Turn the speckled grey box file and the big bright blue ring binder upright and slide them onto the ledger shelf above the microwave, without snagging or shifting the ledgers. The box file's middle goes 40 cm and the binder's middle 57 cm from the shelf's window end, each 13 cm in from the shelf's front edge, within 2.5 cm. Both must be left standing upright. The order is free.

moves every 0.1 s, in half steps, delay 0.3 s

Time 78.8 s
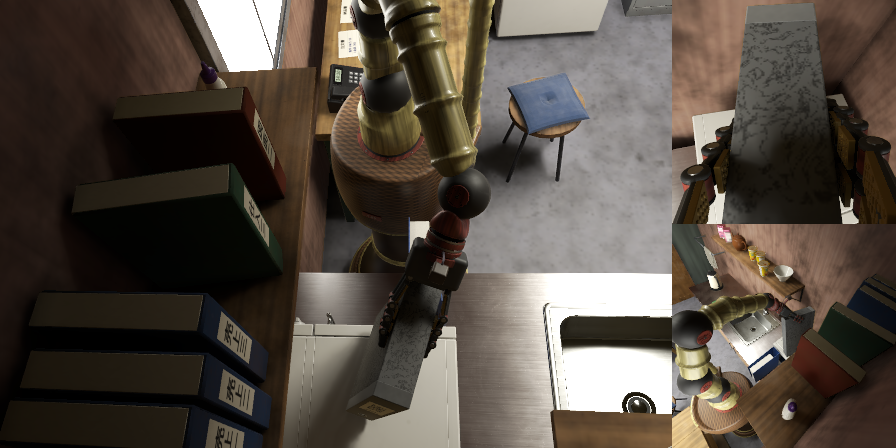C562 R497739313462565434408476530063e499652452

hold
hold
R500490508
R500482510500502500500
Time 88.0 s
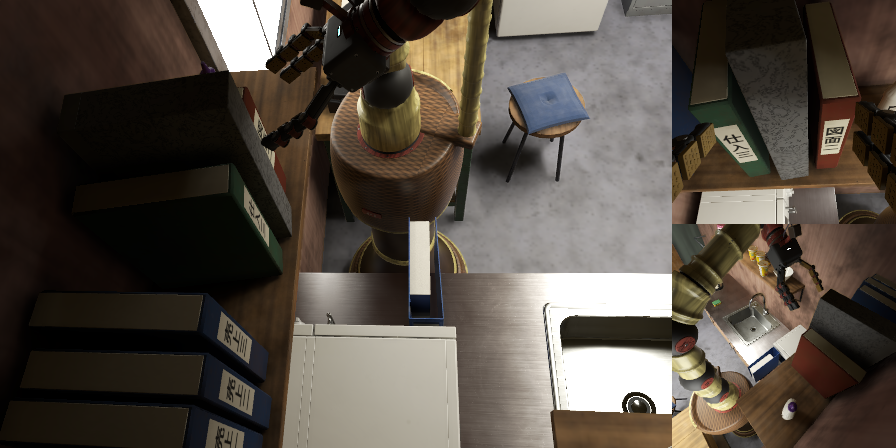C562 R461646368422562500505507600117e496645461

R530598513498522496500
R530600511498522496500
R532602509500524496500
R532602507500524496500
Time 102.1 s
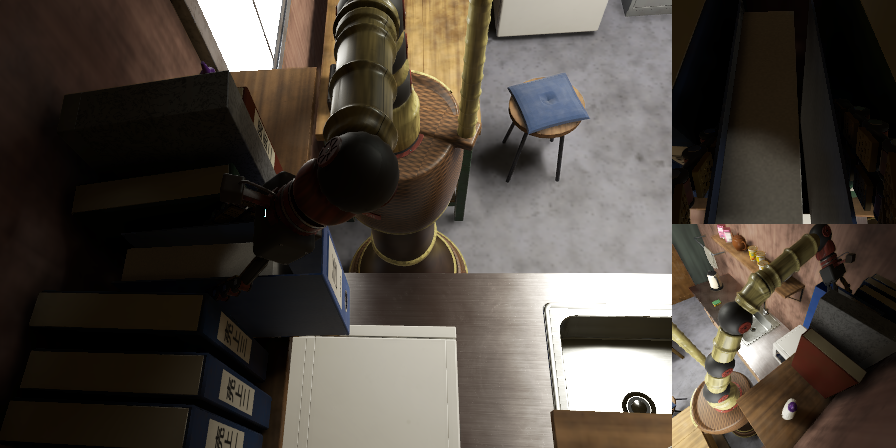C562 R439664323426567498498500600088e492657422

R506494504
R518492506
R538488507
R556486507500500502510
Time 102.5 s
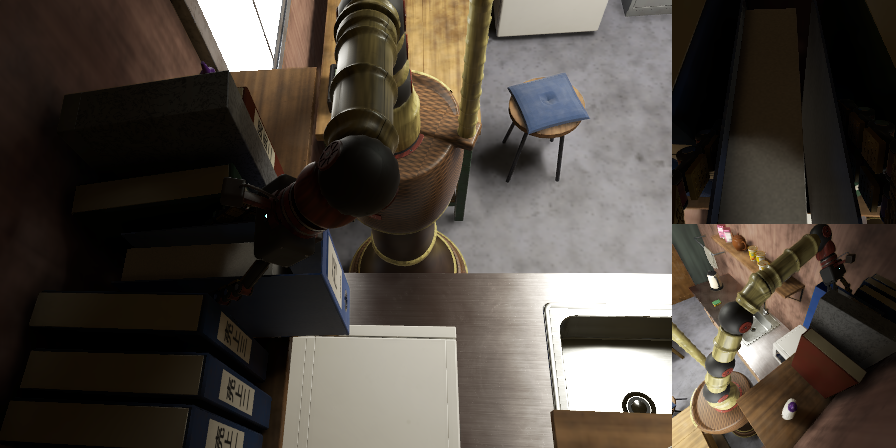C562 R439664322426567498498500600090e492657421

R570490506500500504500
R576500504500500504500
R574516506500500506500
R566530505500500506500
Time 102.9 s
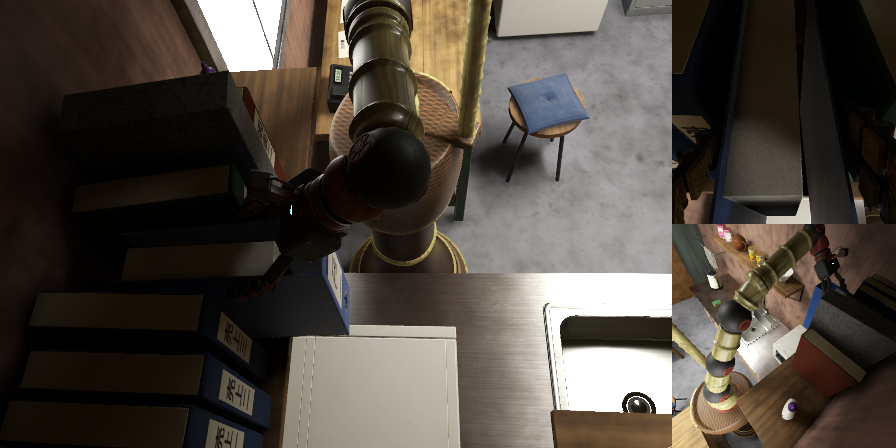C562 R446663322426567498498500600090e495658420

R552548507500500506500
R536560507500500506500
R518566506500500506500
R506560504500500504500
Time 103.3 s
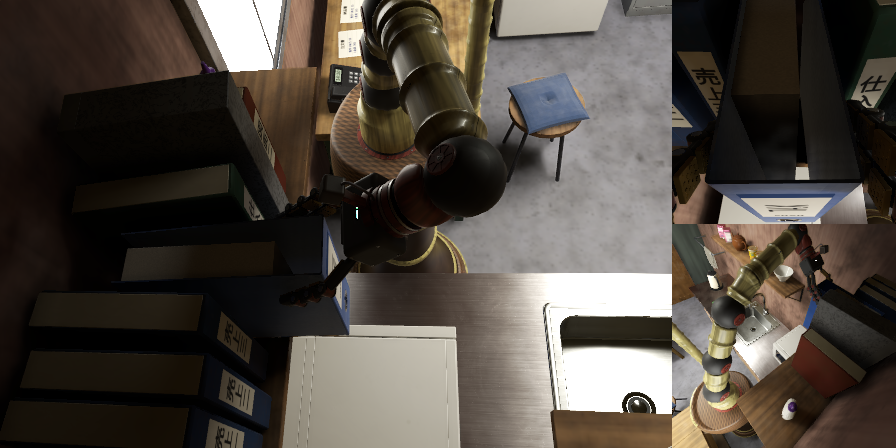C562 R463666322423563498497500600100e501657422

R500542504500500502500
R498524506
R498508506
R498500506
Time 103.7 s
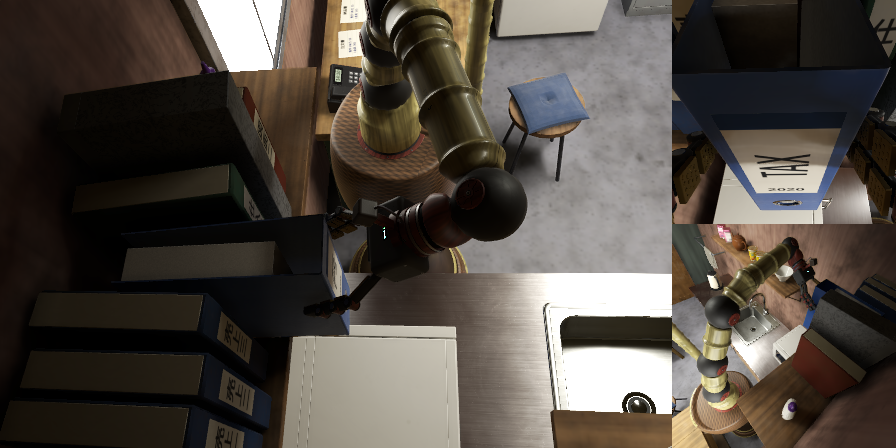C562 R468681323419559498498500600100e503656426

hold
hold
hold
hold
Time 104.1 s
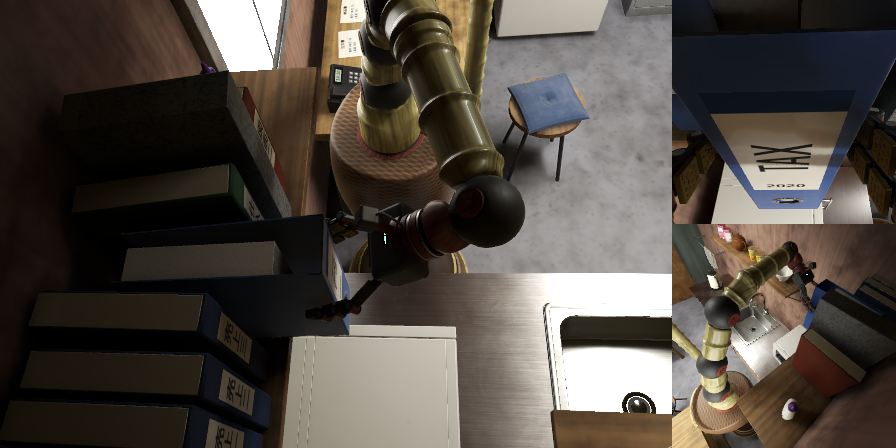C562 R468684323419559498498500600100e503656426

R500494506
R500494508
hold
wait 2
R498496504500500500460
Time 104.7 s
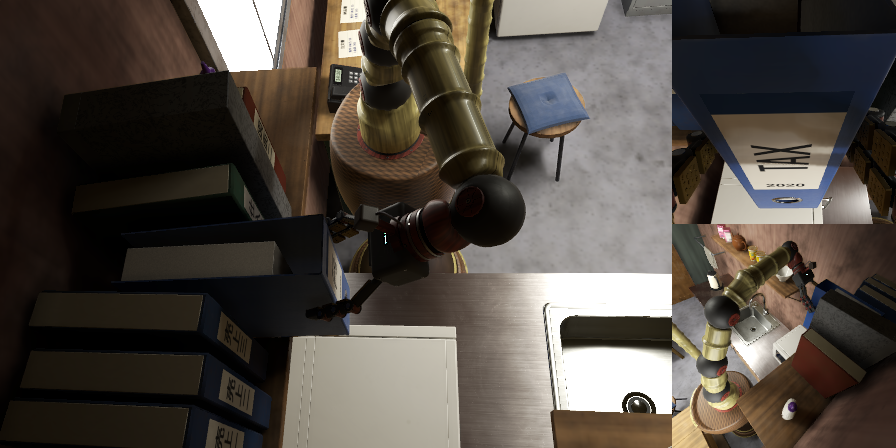C562 R468683323419559498498500600100e503656426

R498496504500500500460
R498498504500500500460
hold
hold
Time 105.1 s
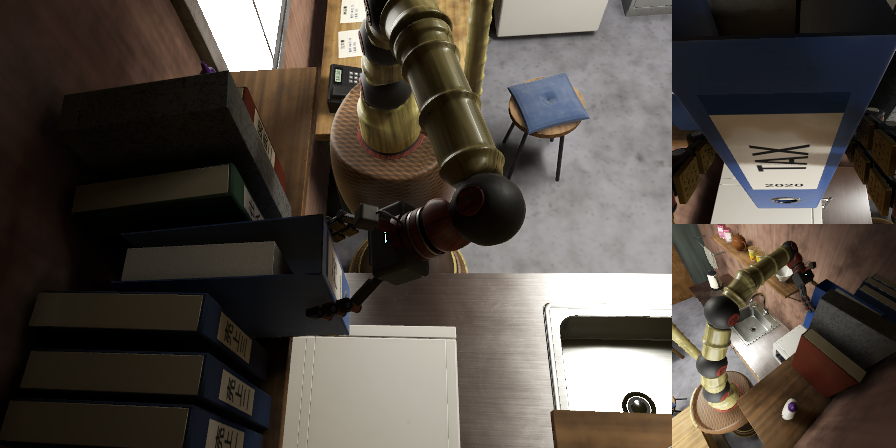C562 R468683323419559498498500600100e503656426

hold
hold
R498496506500500500460
R498496506500500500460
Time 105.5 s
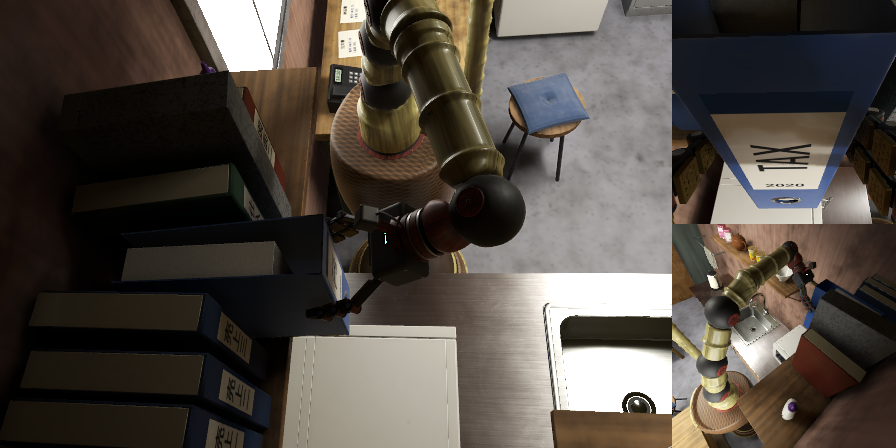C562 R468683323419559498498500600100e503656426

R498496506500500500460
R498496506500500500490
R498496506500500500490
R496496506500500500490
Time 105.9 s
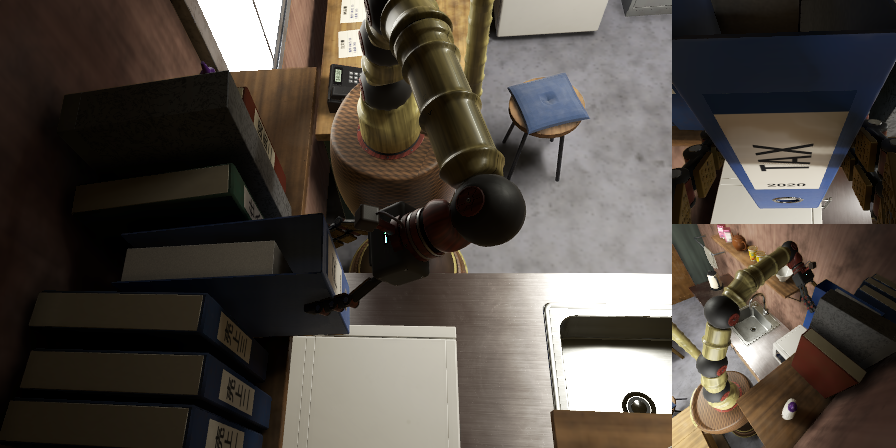C562 R468683323419559498498500600083e503656426

R488496506
R476496503
R458496501500502500500
R446496501500504500500
R440496501
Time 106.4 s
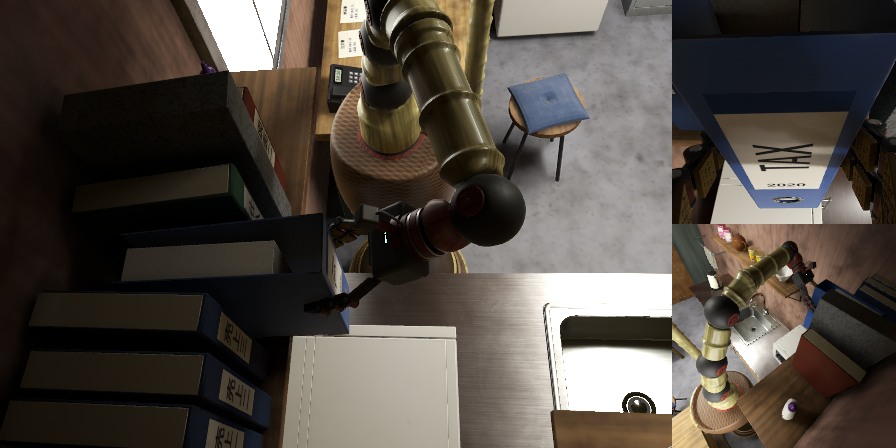C562 R468683323419559498498500600083e502656427

R444496501500502500500
R450496501500504500500
R454496501
R462496501
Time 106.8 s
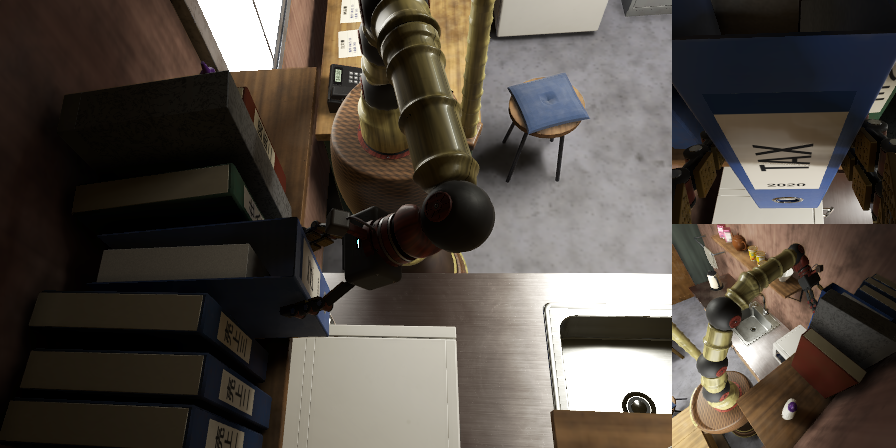C562 R458683322419559499499500600083e499656426

R470494503498500502510
R482494506498500502509
hold
hold
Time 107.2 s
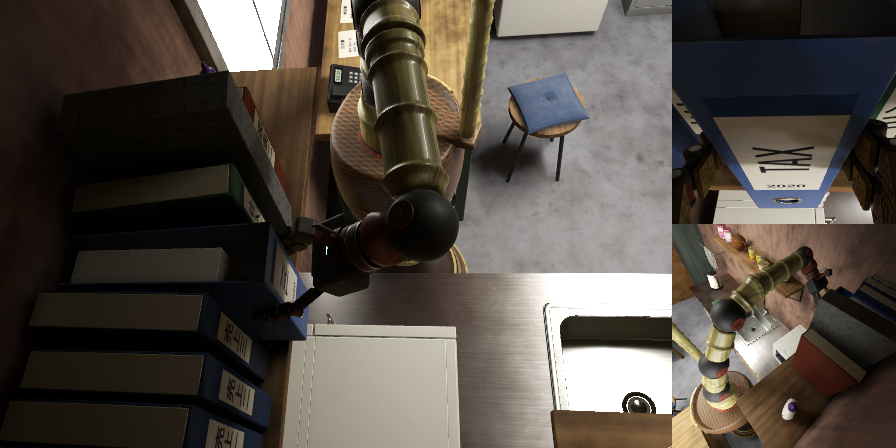C562 R449683321420560501501499600083e496657424

hold
hold
hold
hold
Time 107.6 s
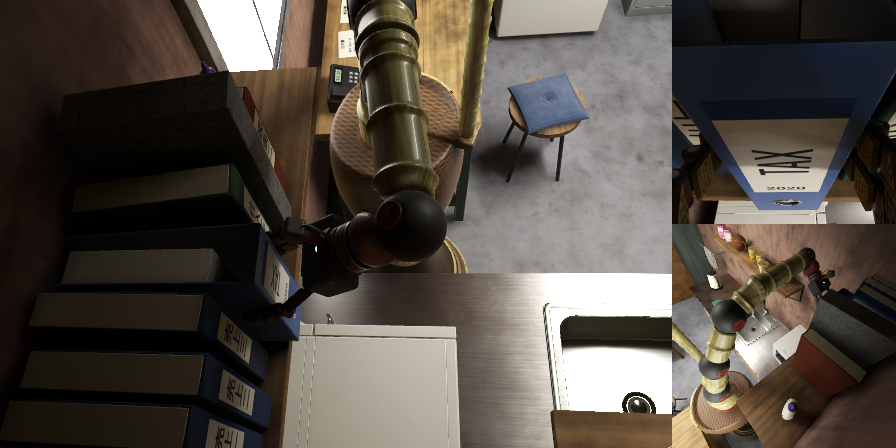C562 R446683321419559501501500600085e496656425

R498498504
hold
hold
hold
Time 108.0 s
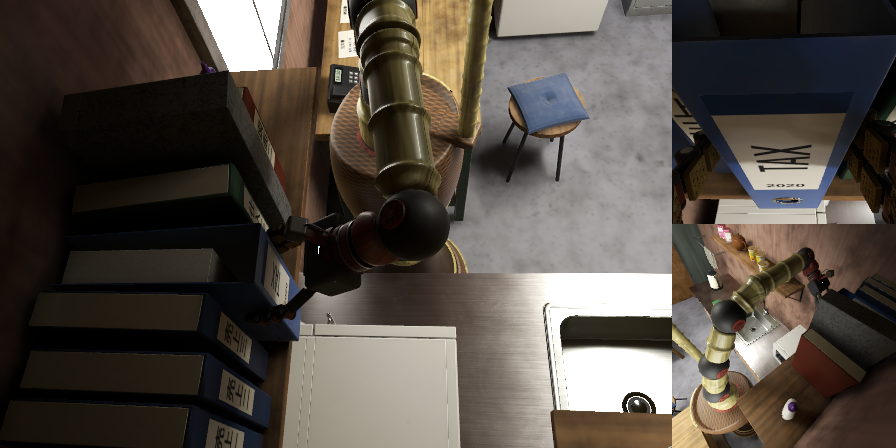C562 R447683321419559501501500600092e496656425

hold
R510496504
R524498505500500500540
R546498503
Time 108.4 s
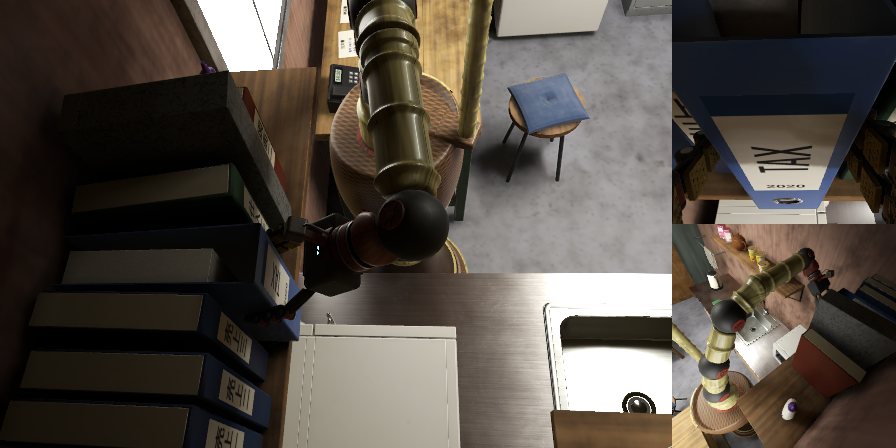C562 R447683321419559501501500600092e496656425

R566496503
R586496504
R596498504
R590498504
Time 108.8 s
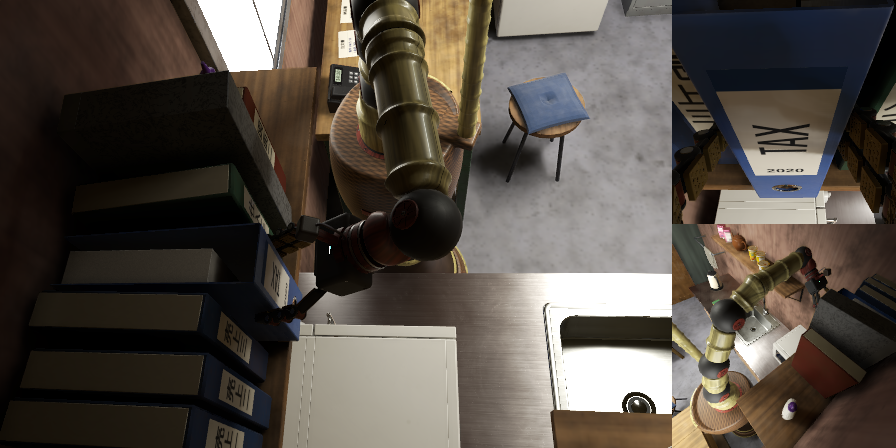C562 R452683321419559501501500600093e498657424

R572496504
R546498505
R526498507
R510496506
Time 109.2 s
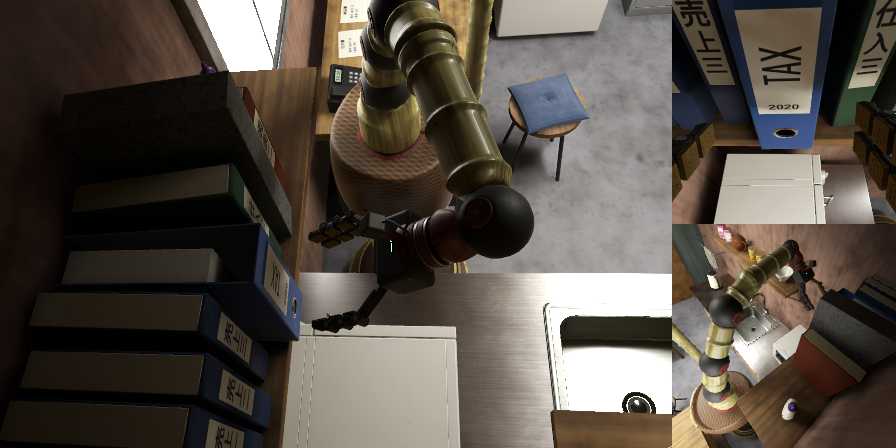C562 R472683320419559500501500600122e505658422

hold
hold
hold
hold
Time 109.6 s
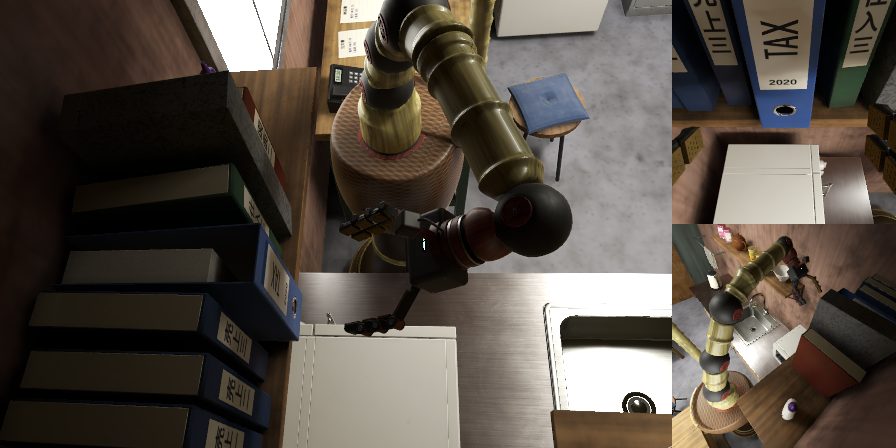C562 R480683320419559501501500600132e507659421

hold
hold
hold
hold
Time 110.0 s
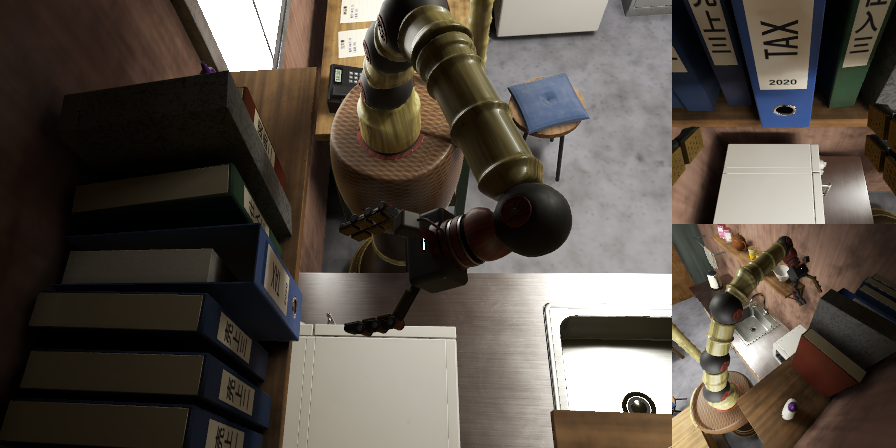C562 R479683320419559501501500600132e508660420

hold
hold
hold
hold
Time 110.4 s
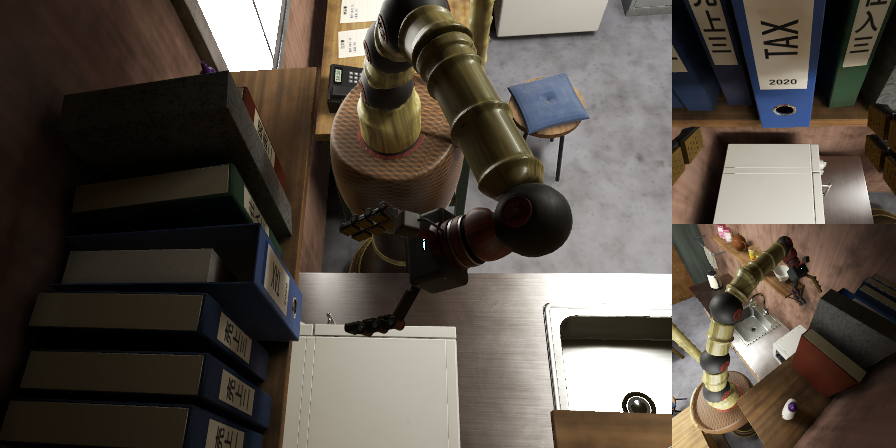C562 R480683320419559501501500600132e508660420

hold
hold
hold
hold
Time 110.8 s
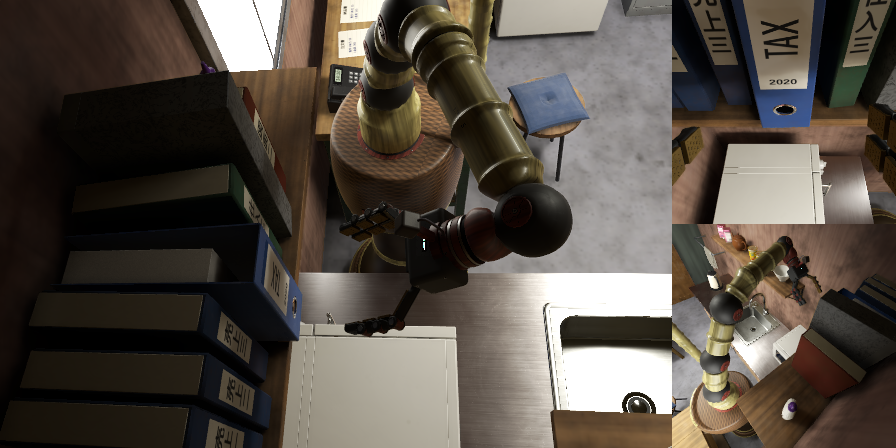C562 R480683320419559501501500600132e508660420

hold
hold
hold
hold
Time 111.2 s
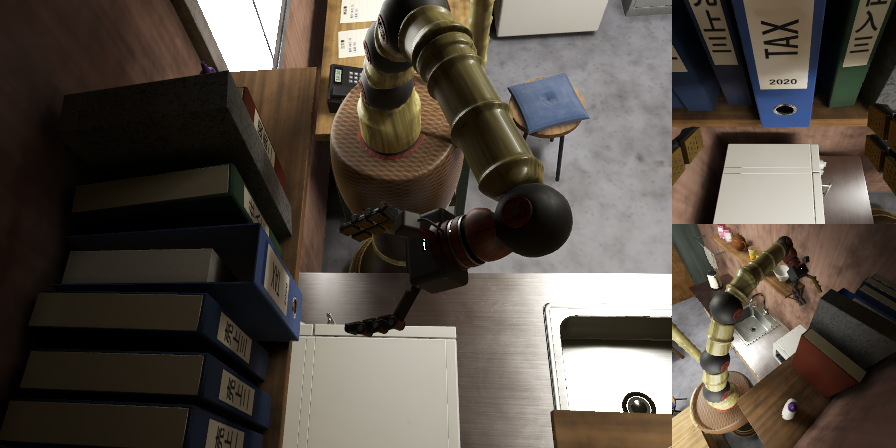C562 R480683320419559501501500600132e508660420

done
